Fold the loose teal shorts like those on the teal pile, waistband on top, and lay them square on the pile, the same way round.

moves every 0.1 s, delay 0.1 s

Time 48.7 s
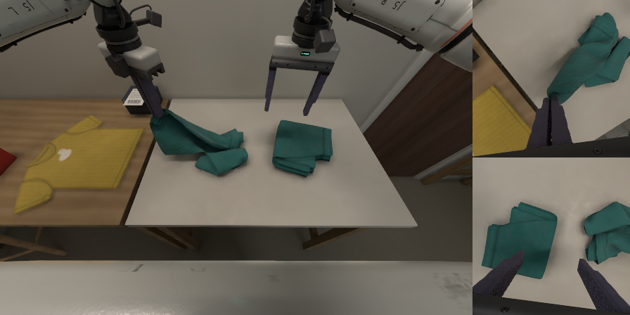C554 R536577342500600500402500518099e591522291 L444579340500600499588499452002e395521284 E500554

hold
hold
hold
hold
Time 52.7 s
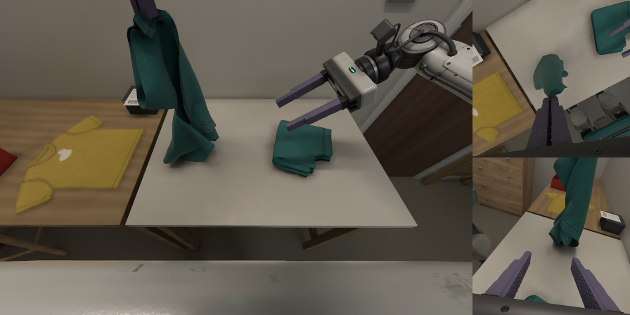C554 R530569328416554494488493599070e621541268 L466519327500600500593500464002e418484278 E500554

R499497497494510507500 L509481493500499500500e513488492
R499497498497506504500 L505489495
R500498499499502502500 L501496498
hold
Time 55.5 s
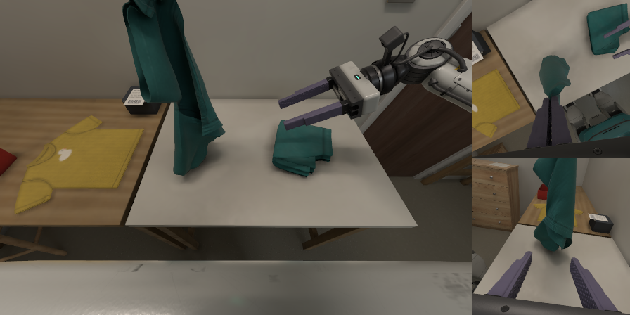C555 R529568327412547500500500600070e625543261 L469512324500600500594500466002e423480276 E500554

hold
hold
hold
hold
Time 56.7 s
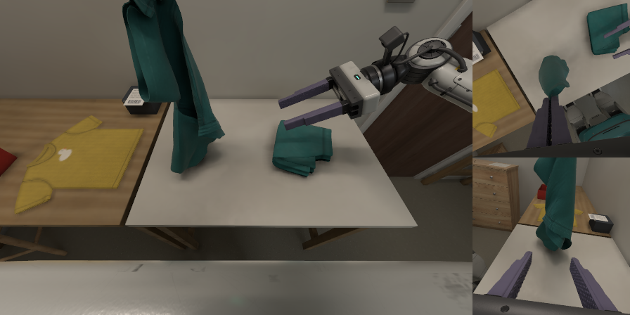C554 R529568327412547500500500600070e625543261 L469512324500600500594500466002e423480276 E500554

hold
hold
hold
hold
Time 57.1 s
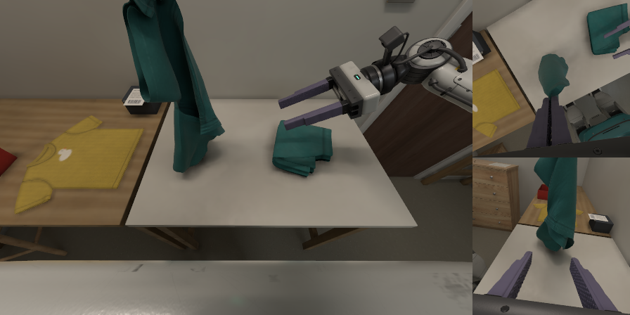C555 R529568327412547500500500600070e625543261 L469512324500600500594500466002e423480276 E500554

hold
hold
hold
hold
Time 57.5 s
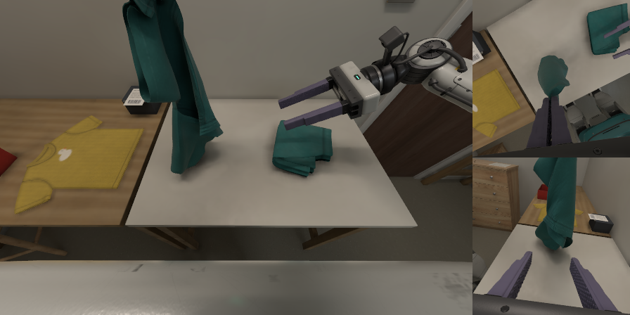C555 R529568327412547500500500600070e625543261 L469512324500600500594500466002e423480276 E500554

hold
hold
hold
hold
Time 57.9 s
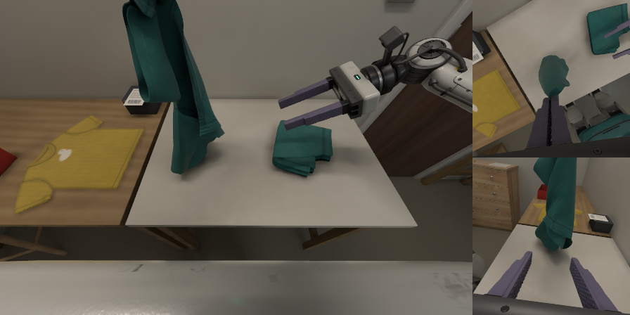C555 R529568327412547500500500600070e625543261 L469512324500600500594500466002e423480276 E500554

hold
hold
hold
hold
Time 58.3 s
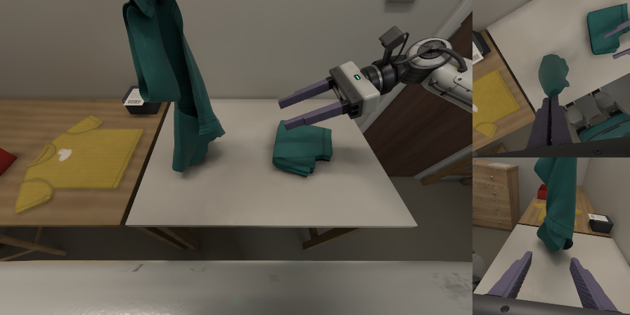C555 R529568327412547500500500600070e625543261 L469512324500600500594500466002e423480276 E500554

hold
hold
hold
hold
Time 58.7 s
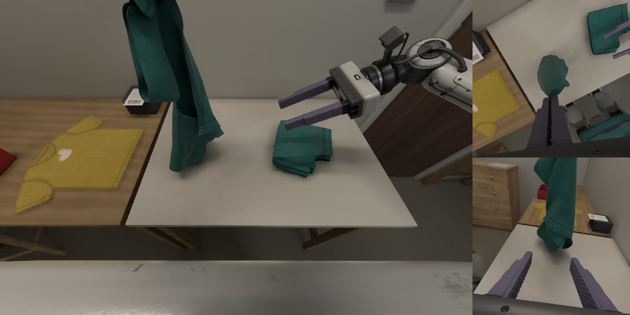C555 R529568327412547500500500600070e625543261 L469512324500600500594500466002e423480276 E500554

hold
hold
hold
hold
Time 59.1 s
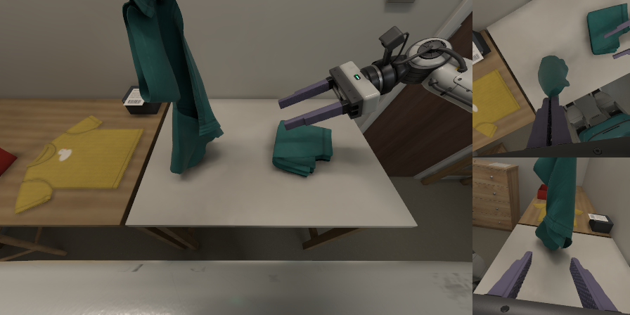C555 R529568327412547500500500600070e625543261 L469512324500600500594500466002e423480276 E500554

hold
hold
hold
hold
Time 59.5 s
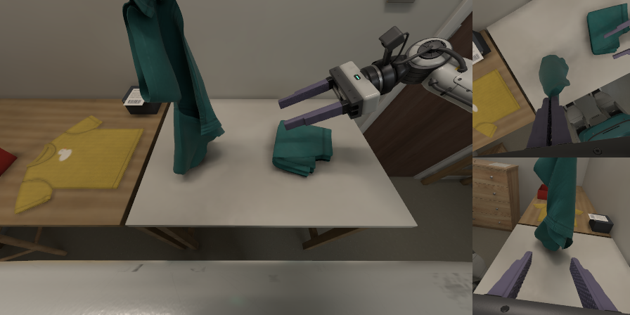C555 R529568327412547500500500600070e625543261 L469512324500600500594500466002e423480276 E500554

hold
hold
hold
hold
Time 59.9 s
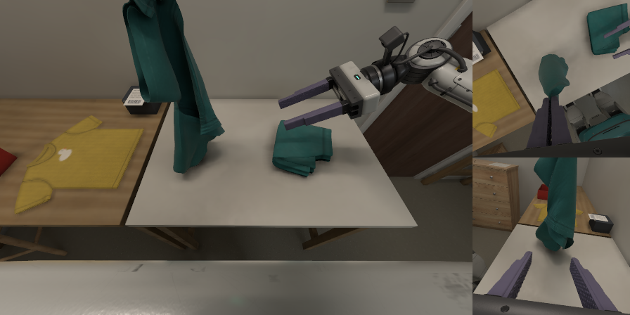C555 R529568327412547500500500600070e625543261 L469512324500600500594500466002e423480276 E500554

hold
hold
hold
hold
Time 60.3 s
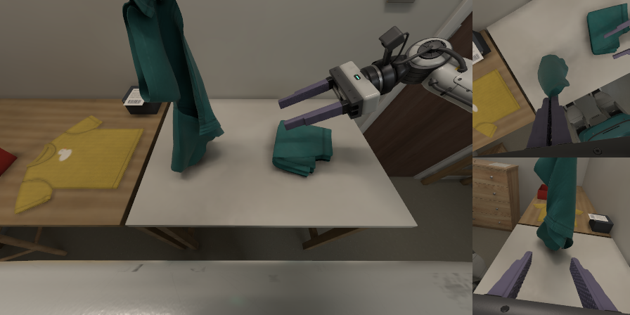C555 R529568327412547500500500600070e625543261 L469512324500600500594500466002e423480276 E500554

hold
hold
hold
hold
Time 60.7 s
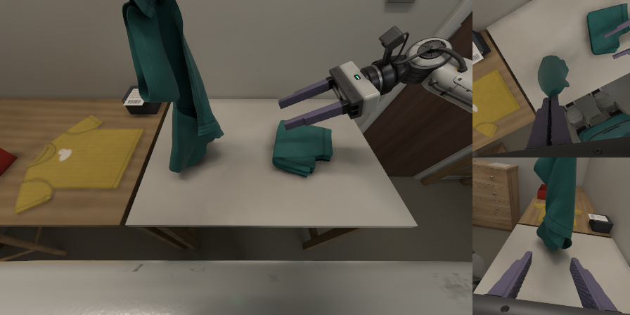C555 R529568327412547500500500600070e625543261 L469512324500600500594500466002e423480276 E500554

hold
hold
hold
hold
hold
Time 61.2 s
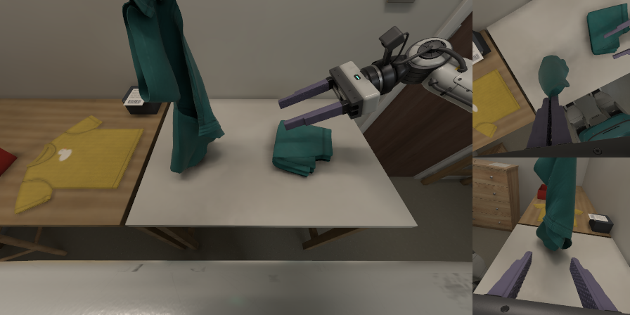C555 R529568327412547500500500600070e625543261 L469512324500600500594500466002e423480276 E500554

hold
hold
hold
hold
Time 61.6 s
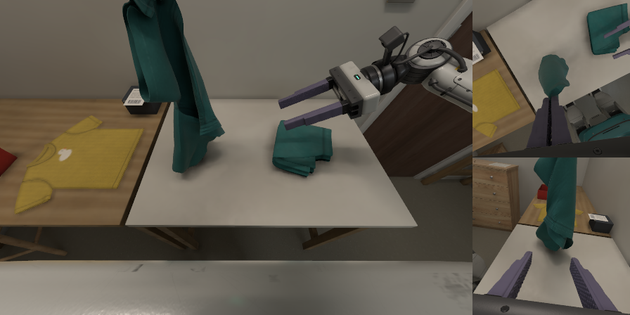C555 R529568327412547500500500600070e625543261 L469512324500600500594500466002e423480276 E500554

hold
hold
R498500497500504500497 L502500500501496500500
R495500493500508499495 L504500500501492500500
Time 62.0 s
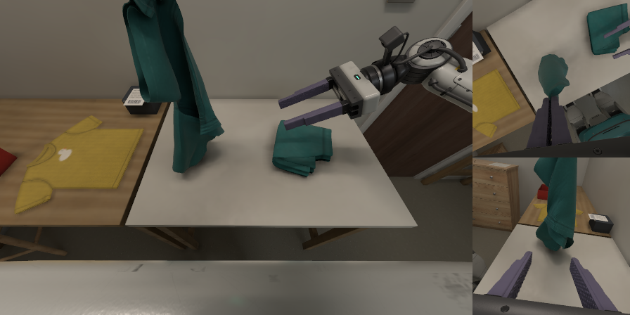C555 R529568326412547502502500600070e626543260 L469512324500600500595500468002e423480276 E500554

R494500492500510499500 L505499499500491500500
R493499493500510499494 L505499500500491500500
R493500494499510499500 L504500500500490500500
R492500494500510499500 L504500500500490500500e504495496
